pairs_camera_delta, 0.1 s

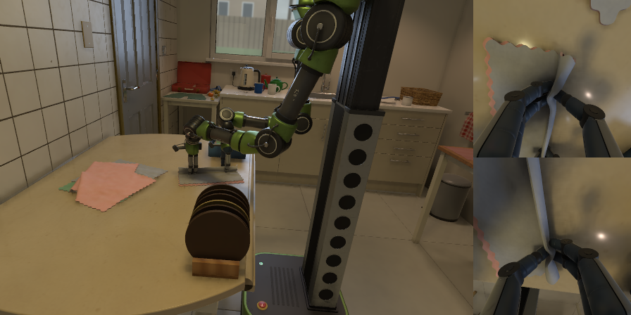R -50 50 1358, -7 93 36, -21 -37 91, 0, tips 0 -10 146, 12 4 147, -12 4 147. L -202 60 1309, -7 93 36, -30 -37 88, 0, tips 0 8 145, 12 -5 146, -12 -6 146. Base. Camera 1342, 6 -93 -36

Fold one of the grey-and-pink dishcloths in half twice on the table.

R: position x=-1 y=-2 z=+5 rotation rx=-0.1 ry=+1.2 rz=+0.4 thumb thumb_x=+0 thumb_y=-3 thumb_z=-3 index index_x=+0 index_y=+9 index_z=-2 middle middle_x=+0 middle_y=+8 middle_z=-2 | L: position x=-1 y=-2 z=+2 thumb thumb_x=+0 thumb_y=+3 thumb_z=-3 index index_x=+0 index_y=-6 index_z=-2 middle middle_x=+0 middle_y=-6 middle_z=-2 | base forward=+0 left=+0 turn_left=+0.0
